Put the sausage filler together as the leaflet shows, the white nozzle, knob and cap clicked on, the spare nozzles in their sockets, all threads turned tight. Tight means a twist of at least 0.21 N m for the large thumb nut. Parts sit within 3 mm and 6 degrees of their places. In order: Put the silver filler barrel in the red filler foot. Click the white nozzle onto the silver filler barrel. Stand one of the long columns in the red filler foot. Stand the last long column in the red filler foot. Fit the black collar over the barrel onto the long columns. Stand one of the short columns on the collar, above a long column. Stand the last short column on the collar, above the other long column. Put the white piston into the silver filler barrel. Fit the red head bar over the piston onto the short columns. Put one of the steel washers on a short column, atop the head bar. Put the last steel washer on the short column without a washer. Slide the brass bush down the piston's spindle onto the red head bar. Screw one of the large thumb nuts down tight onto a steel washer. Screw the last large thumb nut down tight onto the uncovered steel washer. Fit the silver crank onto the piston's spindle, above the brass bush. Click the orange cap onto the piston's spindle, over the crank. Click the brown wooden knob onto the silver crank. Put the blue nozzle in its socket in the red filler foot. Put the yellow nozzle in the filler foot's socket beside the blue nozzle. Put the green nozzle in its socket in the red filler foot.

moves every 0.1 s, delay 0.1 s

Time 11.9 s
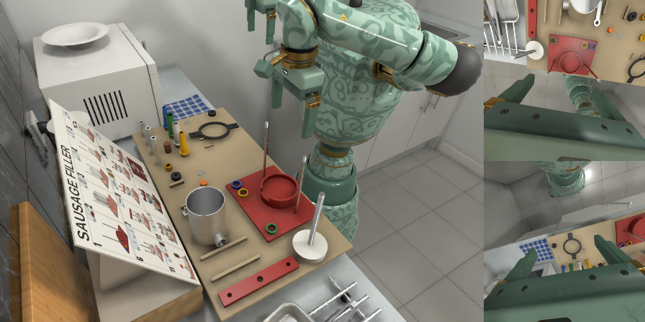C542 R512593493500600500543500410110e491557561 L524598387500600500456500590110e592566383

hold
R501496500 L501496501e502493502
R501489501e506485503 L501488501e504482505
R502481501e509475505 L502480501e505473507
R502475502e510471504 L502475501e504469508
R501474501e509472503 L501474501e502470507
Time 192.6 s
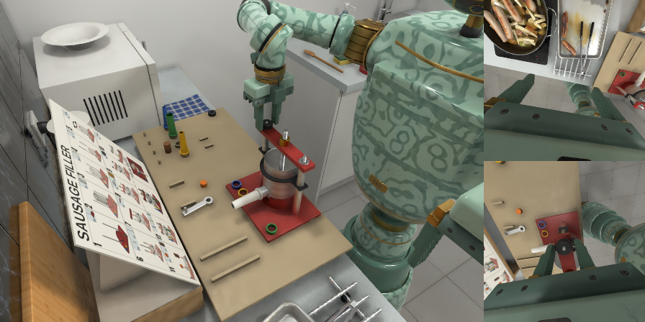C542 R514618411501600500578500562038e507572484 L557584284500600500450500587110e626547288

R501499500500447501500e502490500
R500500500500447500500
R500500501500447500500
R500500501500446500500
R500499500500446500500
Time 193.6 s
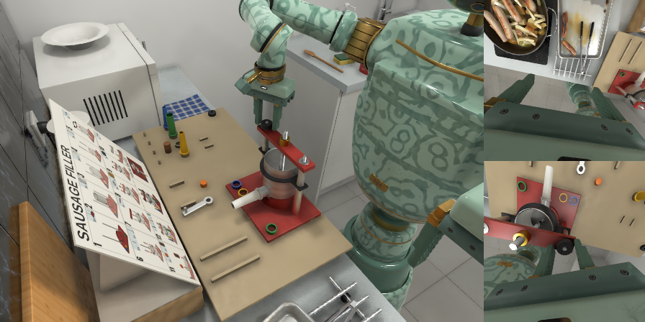C542 R514618411500600500407500536038e509564484 L557584284500600500450500587110e626546288

R500500500500454500500
R501499500500463500462e502494500
R501499500500478500500
R500499500500491500500
hold
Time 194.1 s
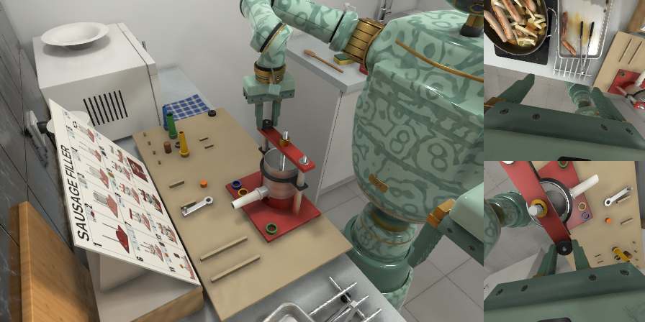C542 R513618411500600500404500471028e510562484 L557584284500600500450500587110e626547288

R501499500500501500500
R501499500500512500500
R501499500500526500500
R501499500500540500500
R501500500500551500500
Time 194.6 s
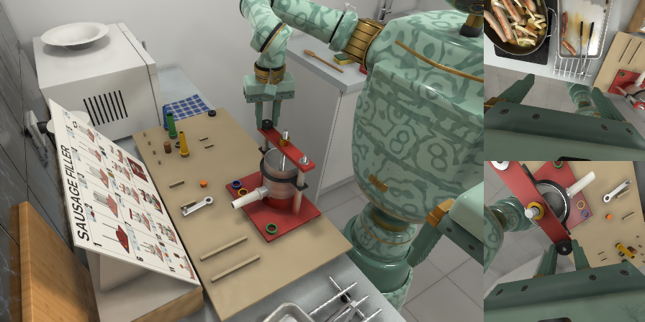C542 R513618411500600500400500496028e509563484 L556584284500600500450500587110e626547288

R501500500500556500500
R501500500500557500500
R501500500500557500500e499503499
R501500500500557500500
R501500500500557500500
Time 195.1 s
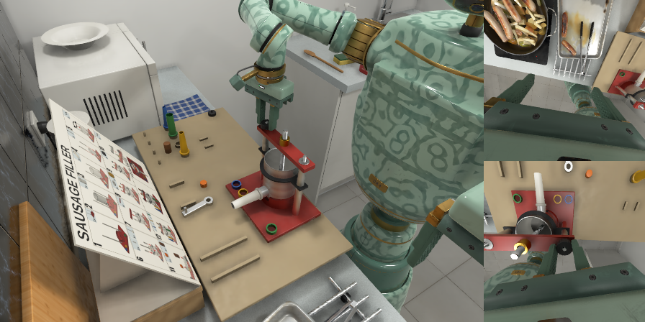C542 R513618411500600500446500584028e508566484 L556584284500600500450500587110e626546288

R501500500500557500500
R501500500500557500500
R501500500500556500500
R501500500500549500500
R501500500500540500500
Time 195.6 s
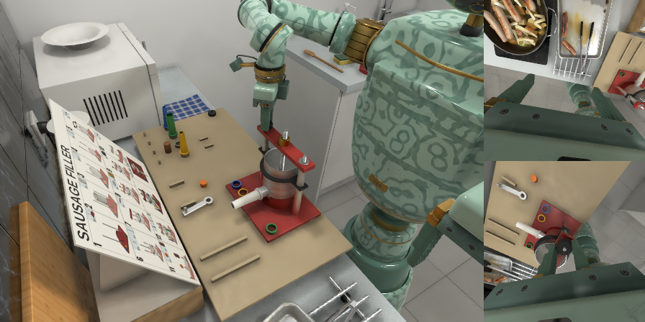C542 R513618411500600500546500589028e508570484 L557584284500600500450500587110e626546288

R501499500500524500500
R501499500500510500500
hold
hold
R501499500500510500500
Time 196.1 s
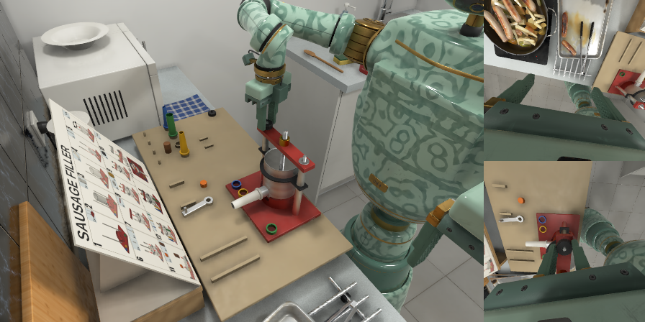C542 R513618411500600500570500572028e507571484 L556584284500600500450500587110e626546288

R501499500500519500500
R501499500500523500500
R501500500500522500500
R501500500500514500500
R501500500500506500500
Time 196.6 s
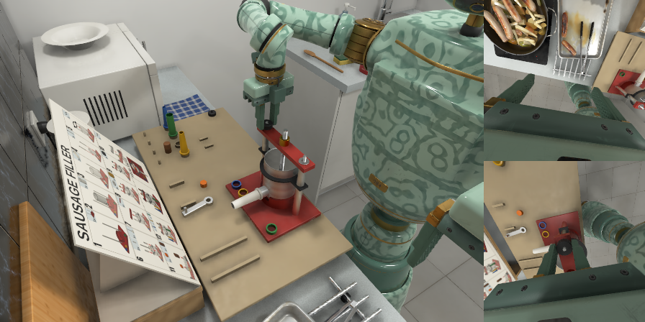C542 R513618411500600500587500549028e507572483 L557584284500600500450500587110e626546288

hold
hold
R501500500500501500516
hold
hold
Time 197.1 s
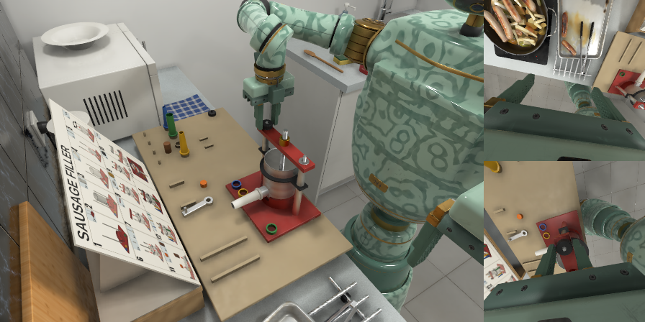C542 R514618411500600500589500545044e507572483 L557584284500600500450500587110e626546288

R500499500
hold
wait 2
R500491501
R499484504500498500500
R496488510500495500500
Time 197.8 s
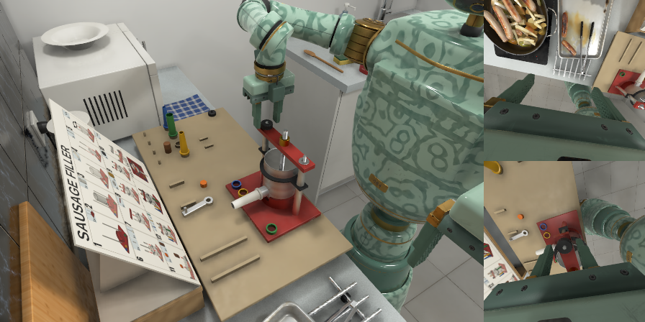C542 R513616411500600500590500545044e507572483 L557584284500600500450500587110e626547288

R491499519500490500500
R485511531500484500500
R479520541500479500500
R477524547500476500500
R476526549500474500500
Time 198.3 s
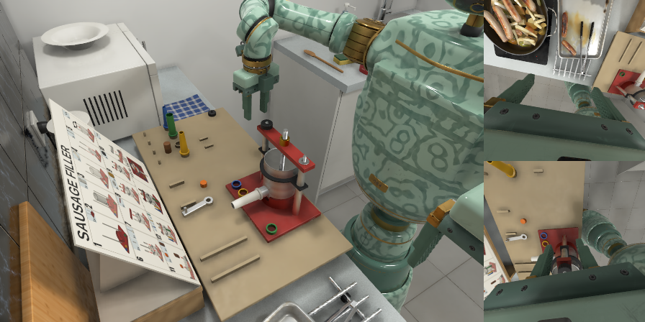C542 R504621429500600500571500571044e515574501 L557584284500600500450500587110e626547288

R475526550500473501500
R475526550500473501500
R475526550501473501500
R474527551501473501500
R474527551500473501500
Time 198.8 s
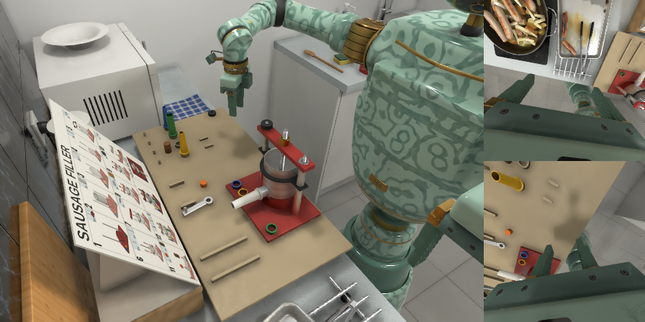C542 R490636456500600500528500596044e528582519 L557584284500600500450500587110e626547288

R474526551500473501500
R474526551501473501500
R474527551501474501500
R474526550500474501500
R475525548500474501500
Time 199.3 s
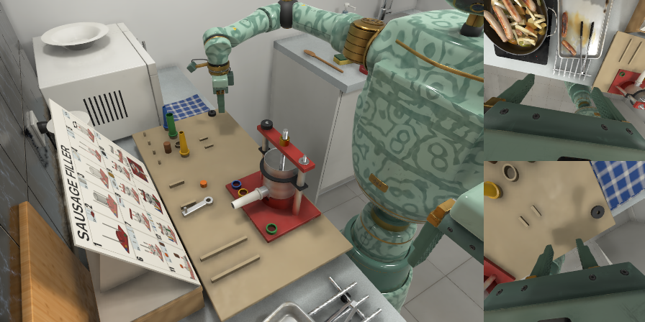C542 R476650483500600499478501598044e536585525 L557584284500600500450500587110e626547288

R479522542501478501500
R483519534501483501500
R488516521501489501500
R493514510500494501500
R497509503
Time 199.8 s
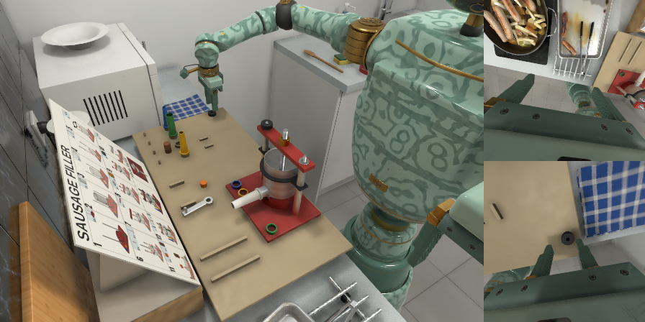C542 R468660498500600500453500588044e535586524 L557584284500600500450500587110e626546288

R499503501
hold
R501500500
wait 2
R500499500500499500500
hold
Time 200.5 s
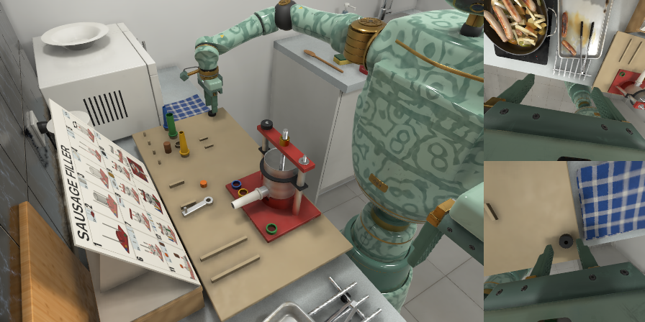C542 R468661498500600500451500587044e534586523 L557584284500600500450500587110e626546288

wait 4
R500500501
hold
hold
hold
R501507500
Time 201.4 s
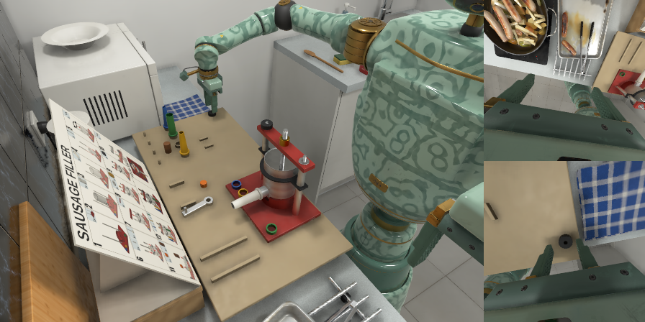C542 R468661498500600500451500587044e534586523 L557584284500600500450500587110e626546288

R501514500
R501516500
R500513501
R500507500
hold
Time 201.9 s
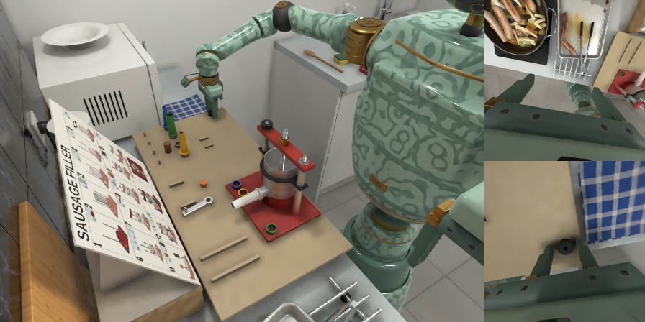C542 R468668498500600500451500587044e532587522 L557584284500600500450500587110e626546288

hold
R501500501501501500460
R501500501501501500460
R500500500500500500460
hold
R500498500
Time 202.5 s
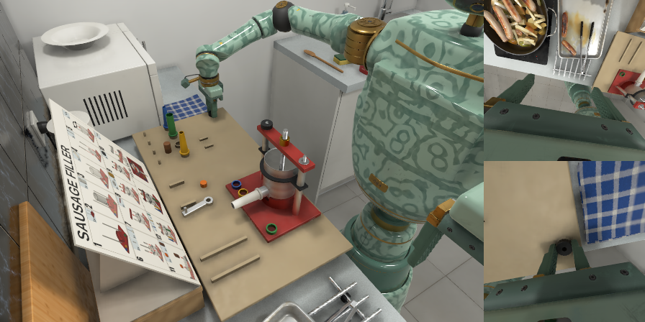C542 R468668498500600500452500588028e532587522 L557584284500600500450500587110e626546288

R500493500
R500488500
R501489500
R501494500
hold
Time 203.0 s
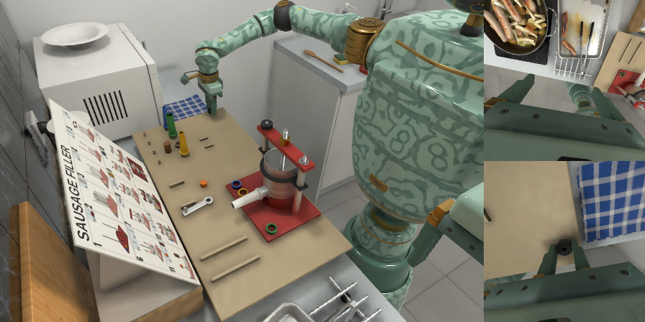C542 R468664498500600500452500587028e533587523 L557584284500600500450500587110e626546288

R500499500
hold
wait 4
R501501500
hold
hold
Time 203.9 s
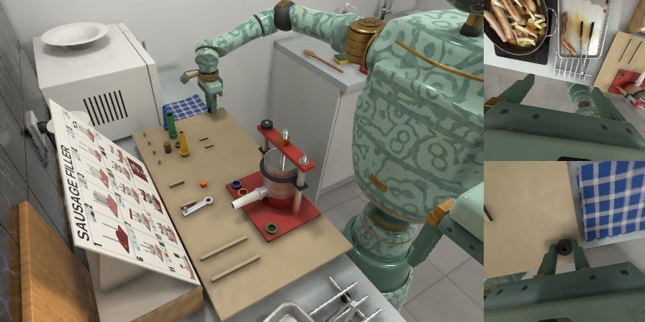C542 R468664498500600500452500588028e533587523 L557584284500600500450500587110e626546288

R500499500
hold
R501497495500496500500
R503494485500490500500
R506489471500483500500
R508484458500475500500
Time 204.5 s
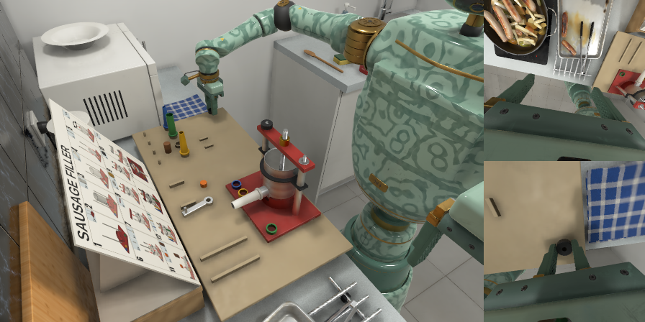C542 R469663494500600500443499582028e533586523 L557584284500600500450500587110e626546288

R509481450500470500500
R509480447500467499500
R510479446500467499500
R510479446499467500500
R510479446499467500500e479491479
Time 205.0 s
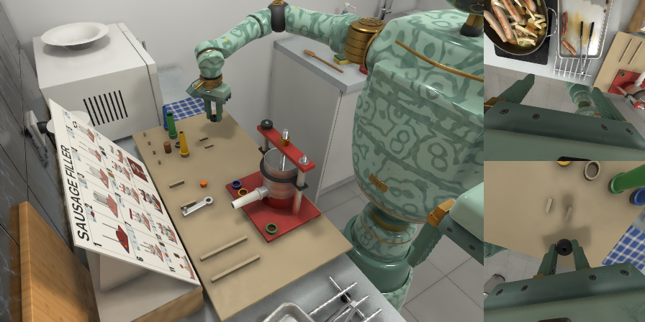C542 R474652467499600501407499538028e527585518 L557584284500600500450500587110e626546288

R510480446500467499500
R510479446500467499500
R512479446499467500500
R514479447499467500500
R516479448500466500500
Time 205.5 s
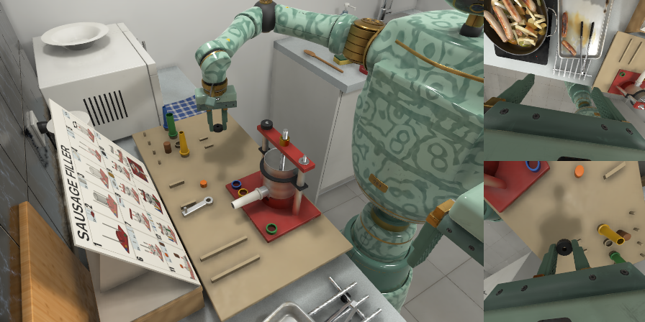C542 R481640435500600500405500470028e514579500 L557584284500600500450500587110e626546288

R518479448500466500500
R520479449499467500500
R522479450499467500500
R523478451500467500500
R524478452500467499500
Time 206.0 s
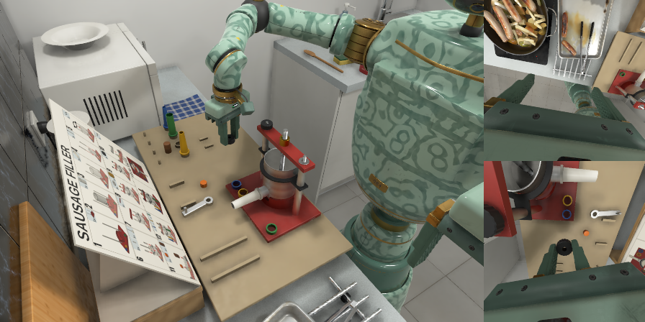C542 R492629407499600500441500420028e506572479 L557584284500600500450500587110e626546288

R525479452500467499500
R528479454499466500500
R532479457499465500500
R537481463499465500500
R542482471499465500500
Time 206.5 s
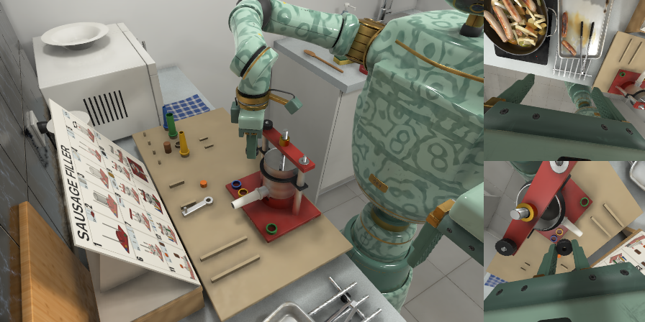C542 R508618383500600500501500400028e506563457 L557584284500600500450500587110e626546288

R544485479500467500500
R543488487500471500500
R535491494500477499500
R525494498500484499500
R515497500500491499500
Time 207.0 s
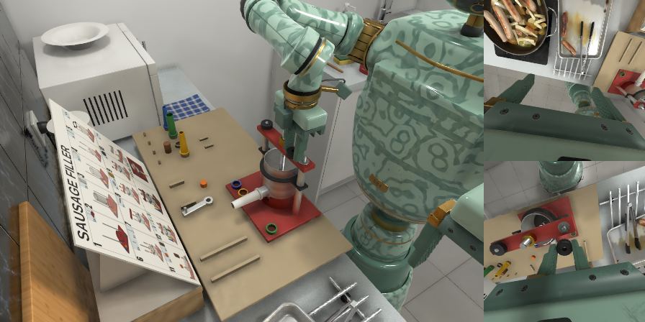C542 R528612377500600500548500412028e509557448 L557584284500600500450500587110e626546288

R507498500
R502499500500499500500
hold
hold
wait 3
R502500501
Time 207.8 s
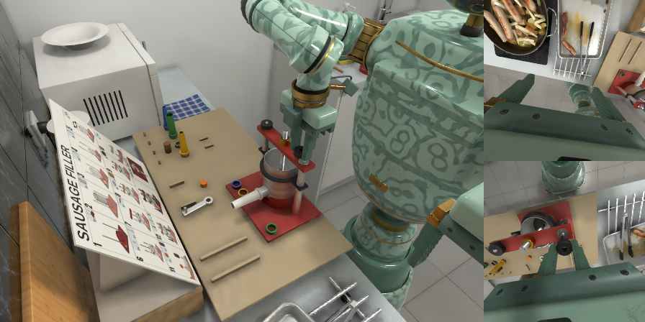C542 R530612377500600500551500414028e509557447 L557584284500600500450500587110e626547288

R503501502
R504501503
R505501503
R505501503
R504502503499500501500
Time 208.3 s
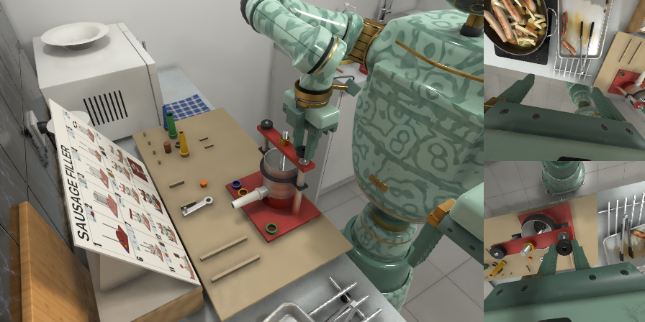C542 R532613378500600500551500414028e509557447 L557584284500600500450500587110e626547288

R504502503
R504502503500500500500
R503503502
R501505501
R500505500
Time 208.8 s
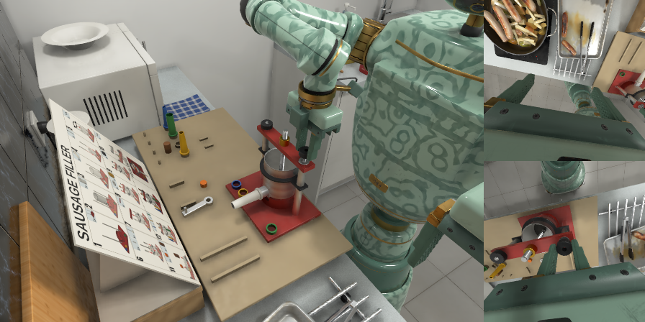C542 R533615379499600499551500414028e508558448 L557584284500600500450500587110e626547288

R500505500
R501505500
R501505500
hold
R501501500
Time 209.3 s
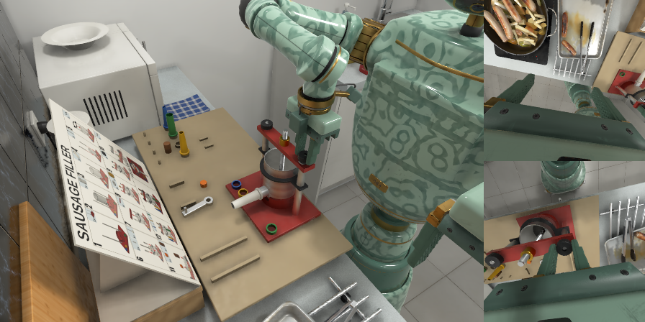C542 R533617379499600499551500414028e508559448 L557584284500600500450500587110e626547288

hold
hold
R501500500500514500500
R501500501500529500500
R501500501499543500500
R501501501499552499500
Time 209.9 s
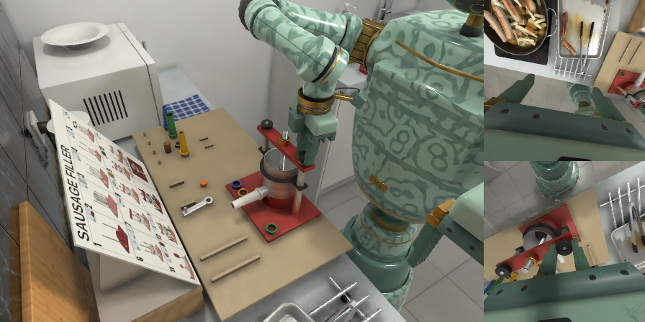C542 R533617379499600500524500403028e508560448 L557584284500600500450500587110e626547288

R501501501499556499500
R501501501499556499500
R501500501499556500500
R501500501499557500500
R501500501499557500500e497514498
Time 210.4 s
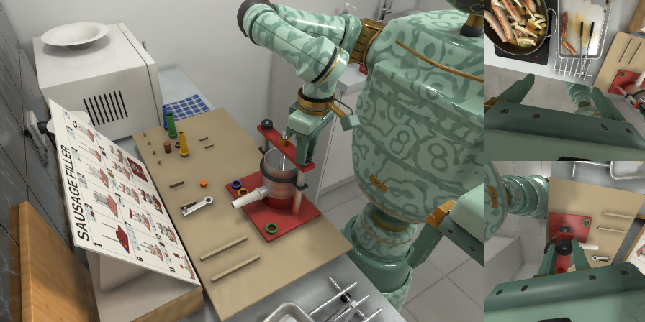C542 R533617379499600500422500438028e506565447 L556584283500600500450500587110e626547288

R501501501499557500500
R501501501499557500500
R501501501499557500500
R501501501499557500500
R501501501499557500500
